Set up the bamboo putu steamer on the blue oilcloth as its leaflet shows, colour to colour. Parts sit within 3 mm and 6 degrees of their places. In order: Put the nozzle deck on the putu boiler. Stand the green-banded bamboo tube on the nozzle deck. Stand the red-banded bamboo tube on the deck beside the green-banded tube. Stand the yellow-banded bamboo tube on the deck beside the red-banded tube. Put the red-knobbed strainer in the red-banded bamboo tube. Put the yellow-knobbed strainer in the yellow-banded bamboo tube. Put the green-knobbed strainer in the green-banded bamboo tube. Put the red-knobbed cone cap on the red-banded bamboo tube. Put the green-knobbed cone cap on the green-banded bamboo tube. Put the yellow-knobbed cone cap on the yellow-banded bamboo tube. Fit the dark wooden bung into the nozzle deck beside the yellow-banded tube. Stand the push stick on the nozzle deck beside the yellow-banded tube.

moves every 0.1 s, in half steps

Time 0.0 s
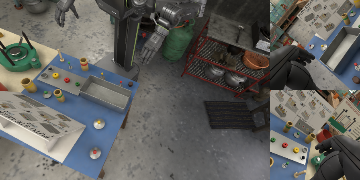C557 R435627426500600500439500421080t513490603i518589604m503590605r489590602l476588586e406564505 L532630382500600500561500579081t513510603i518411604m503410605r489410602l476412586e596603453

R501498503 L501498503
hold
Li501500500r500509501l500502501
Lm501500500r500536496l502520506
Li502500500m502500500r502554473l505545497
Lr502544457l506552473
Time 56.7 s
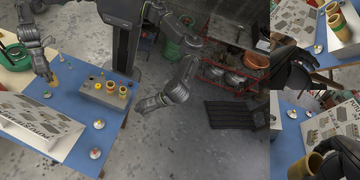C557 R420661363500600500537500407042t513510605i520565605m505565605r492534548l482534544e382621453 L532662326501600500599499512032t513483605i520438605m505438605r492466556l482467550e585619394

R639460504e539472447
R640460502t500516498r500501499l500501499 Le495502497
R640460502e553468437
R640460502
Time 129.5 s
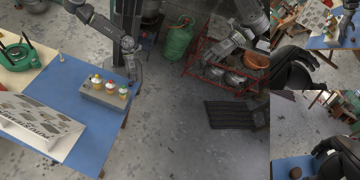C557 R520677382500600500538500408046t512510604i520569606m506569605r492534555l482533550e446599424 L597613367500600500589500545032t513483605i520438605m505438605r492466556l482467550e623570449

hold
hold
hold
hold
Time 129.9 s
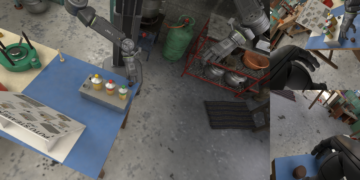C557 R520680382500600500538500408046t512510604i520569606m506569605r492534555l482533550e447601425 L597613367500600500589500545032t513483605i520438605m505438605r492466556l482467550e623570449

hold
hold
hold
R496498502
R494498501
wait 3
R499514502
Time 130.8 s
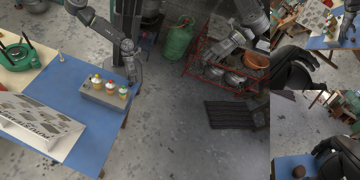C557 R520680382500600500538500408046t512510604i520569606m506569605r492534555l482533550e447601425 L597613367500600500589500545032t513483605i520438605m505438605r492466556l482467550e623570449

R497530501t500504500i500497500m500497500
R497548501i499498500m500499500
R497556501t501509499i499496499m500496499r500500498l500500498
R498554503t500504500i500496500m500496500r499500500l501500500
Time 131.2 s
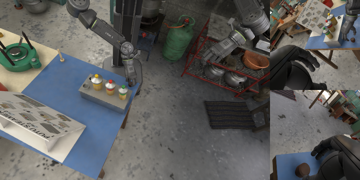C557 R520686382500600500538500408039t513514604i520566605m506567605r492534555l482533550e449605426 L597613367500600500589500545032t513483605i520438605m505438605r492466556l482467550e623570449

R498546503t500503500i500498500m500498500r500500501
R498530503t500508499i500495500m500496500r500500499l500500499
Rt500499500i500499500m499500500r500500501l500500501
Rt500506499i500496499m500496499r500500499l500500499
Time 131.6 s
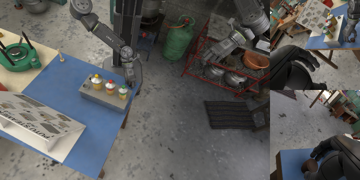C557 R520692382500600500538500408029t513520604i520562605m505562605r492534555l482533549e451608428 L597613367500600500589500545032t513483605i520438605m505438605r492466556l482467550e623570449

Rt500499501i500498500m500498501r500500501l500500501
Rt500502501i500496501m500496501
Rt500502501i500497501m500496501
Rt500504500i500495500m500495500
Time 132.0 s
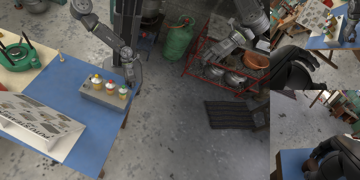C557 R520692382500600500538500408025t513521605i520559606m505559606r492534555l482533550e451609428 L597613367500600500589500545032t513483605i520438605m505438605r492466556l482467550e623570449

Rt500505500i500493500m500494500
Rt500503499i500497499m500498499
Rt501511497i499495498m500496498r500500499l500500499
Rt502518494i499493497m500494497r500500497l501500498
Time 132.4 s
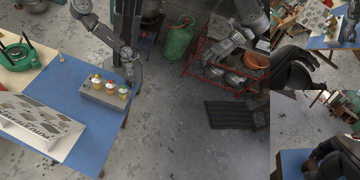C557 R520692382500600500538500408022t513521605i520556606m505557605r492534555l482533550e451609428 L597613367500600500589500545032t513483605i520438605m505438605r492466556l482467550e623570449

R499496502500502500500t502520494i499491498m500492497
R496480502i499490497l501500498e498484492
R490460500500506500500t501518495m499491497r500500498l501500498
R471436497500514500500r500500498
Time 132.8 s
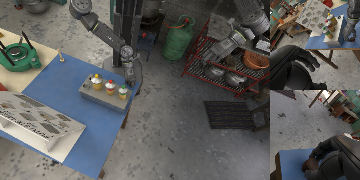C557 R519690382500600500537500407021t513523604i520556605m505557605r492534552l483533547e450607427 L597613367500600500589500545032t513483605i520438605m505438605r492466556l482467550e623570449

R450416495500520500500r500500498l500500498
R427404493500526500500e428442491
R411398492500530500500t503518494m500492497r500500498l500500498
R400396489500530500500
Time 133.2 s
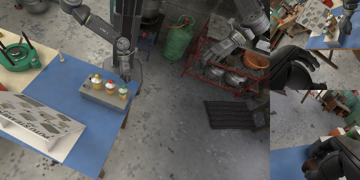C557 R510677380500600499525499403020t512523605i520556605m505556605r492533550l482533545e440599426 L597613367500600500589500545032t513483605i520438605m505438605r492466556l482467550e623570449

R396396489500530500500
R393396489502530501500t502518494r500501498l500501499e413434517
R393394489502532501500e420434520
R393394489502532501500e424436525
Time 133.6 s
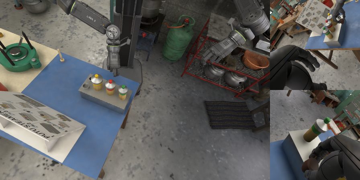C557 R494661378500600500509500400020t513523604i520556605m505556605r492534548l482534544e426589428 L597613367500600500589500545032t513483605i520438605m505438605r492466556l482467550e623570449

R393396489500532500500e428438530
R394396487500532500500
R394402487500532500500r499501499l500501499
R396436489502534501500
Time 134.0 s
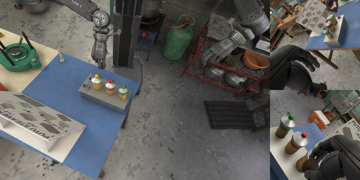C557 R478645376500600499492499400020t513523604i520556605m505556605r492535548l482534544e414580434 L597613367500600500589500545032t513483605i520438605m505438605r492466556l482467550e623570449

R403482489502538501500
R425540492500542500500
R447584495500544500500e513538495
R470608498500542500500
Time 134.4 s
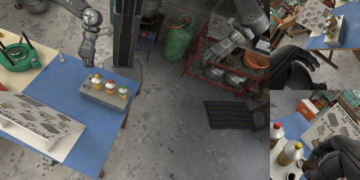C557 R465647375501600500471500404020t513523604i520556605m505556605r491535547l482535543e410581437 L597613367501600500589500545032t513483605i520438605m505438605r492466556l482467550e623570449

R484614501500536500500
R493596503499526502500
R498572503499518502500
R498544503
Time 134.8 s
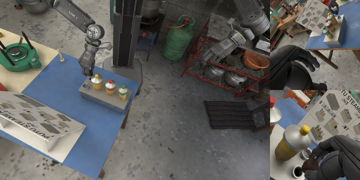C557 R464663374500600500456500410020t513523604i520556605m505556605r491535547l482535543e415589435 L597613367501600500589500545032t513483605i520438605m505438605r492466556l482467550e623570449

hold
hold
hold
hold
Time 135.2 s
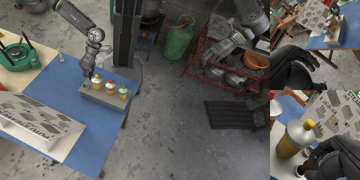C557 R464665375500600500454500411020t513523604i520556605m505556605r491535547l482535543e416591435 L597613367500600500589500545032t513483605i520438605m505438605r492466556l482467550e623570449

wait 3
R501498503
hold
hold
R501504503
R501512503498500499500
R501518503
R501522503
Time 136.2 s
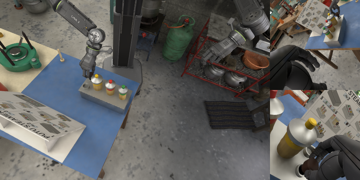C557 R464667375500600500454500411020t513523604i520556605m505556605r491535547l482535543e416592435 L597613367500600500589500545032t513483605i520438605m505438605r492466556l482467550e623570449

R501520503
R499518502t501514496i498493498m500494498r500501500
R499512502t500505499i499498499m500498499
R499508502t500499500i500501500m500501500r500499500
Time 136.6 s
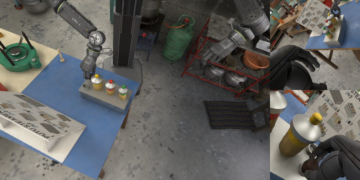C557 R464670375500600499454499411021t513523604i520557605m505557605r491536547l482535543e417593435 L597613367500600500589500545032t513483605i520438605m505438605r492466556l482467550e623570449

Rt500499500i501501500m500501500r500499500
Rt500498500i501501500m500502500
Rt500498500i500502500m500502500
Rt500494500i500505500m500505500r500500501l500500501
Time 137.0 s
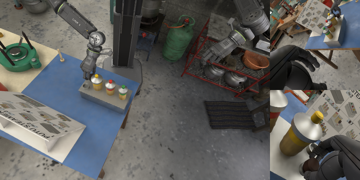C557 R464671375500600499454500411026t513520604i521559605m505559605r491535547l482535543e417594435 L597613367500600500589500545032t513483605i520438605m505438605r492466556l482467550e623570449

Rt500495500r500500503l501498502
Rr500499503l500498504
R498496503i499501500r500499506l500499503
R498486503e502488494
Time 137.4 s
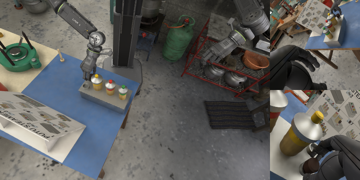C557 R464671375500600499454500411035t513516604i520563605m505563605r492534551l482533546e417594435 L597613367500600500589500545032t513483605i520438605m505438605r492466556l482467550e623570449

R499476502l501500501
R497468501r500500502l501500501
R497468501l500500501
R497476501502500501500l500500501
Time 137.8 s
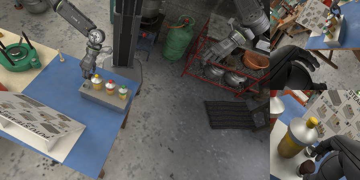C557 R464667374500600499454499411035t513515604i520563605m505563605r492533555l482533548e416591434 L597613367500600500589500545032t513483605i520438605m505438605r492466556l482467550e623570449

Rl500500501
Rl500500501
Rt500503500i500497500m500497500l501500502
Rt500505500i500495500m500495500
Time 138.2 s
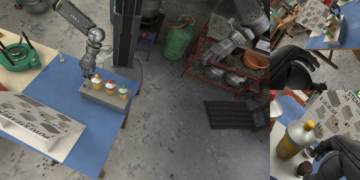C557 R464665374500600500454500411034t513516604i520563605m505563605r492533555l482533549e416590434 L597613367500600500589500545032t513483605i520438605m505438605r492466556l482467550e623570449

Rt500505500m500495500
Rt500504500i500495500m500495500
Rt500504500i500495500m500495500
Rt500504500i500495500m500495500
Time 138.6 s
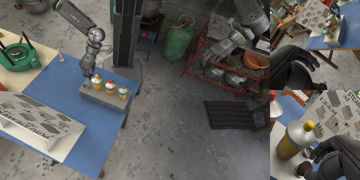C557 R464665374500600500454500411022t513521605i520556605m505556605r492533555l482533550e416590434 L597613367500600500589500545032t513483605i520438605m505438605r492466556l482467550e623570449

Rt500504500i500495500m500495500
Rt500504500i500495500m500495500
Rt500504500i500495500m500495500
Rt500505500i500495500m500495500
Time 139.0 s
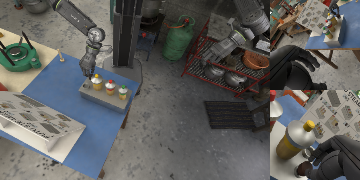C557 R464665374500600500454500411011t513526605i520550605m505550605r492533555l482533550e416590434 L597613367500600500589500545032t513483605i520438605m505438605r492466556l482467550e623570449

Rt500505500i500495500m500495500
Rt500505500i500495500m500495500
Rt500505500i500494500m500495500
Rt500505500
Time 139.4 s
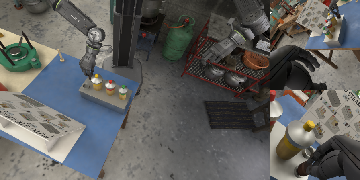C557 R464665374500600500454500411000t513532605i520544606m505544606r492533555l482533550e416590434 L597613367500600500589500545032t513483605i520438605m505438605r492466556l482467550e623570449

R499500502t500505500
R498508503t500504499i499497499m500497499
R499514504t500509497i499495498m500495498r500501499l500500499
R499520504t500507497i499496498m500496498r500500497l500500498
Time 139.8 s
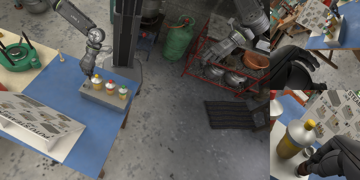C557 R464666375500600500454500411000t513535605i520542605m505541605r492534555l482533550e416591434 L597613367500600500589500545032t513483605i520438605m505438605r492466556l482467550e623570449

R501520506t500504499i500498499m500498499
R501524506t501510496i498495498m500496497r500500498l500500498
R498526506t502517493i498492497m499493496r500500498l500500498
R498528506t502518492i497492497r500500498
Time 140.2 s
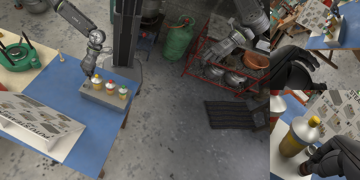C557 R464668375500600499454499411000t513536604i520540605m505540604r492534552l482533547e417592434 L597613367500600500589500545032t513483605i520438605m505438605r492466556l482467550e623570449

R498526506r500500498l501501498
R497516505r500500498
R493502503r500500498l500501498
R492486502r500501498
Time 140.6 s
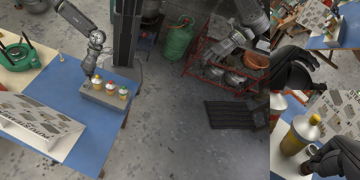C557 R465669375500600499454499411000t511539603i519540605m503540604r492534550l482534545e417593434 L597613367500600500589500545032t513483605i520438605m505438605r492466556l482467550e623570449

R492470502l500500498
R493458500r500501499l500501498e492472497
R496456502r500501499e495476497
R501470503e497482498
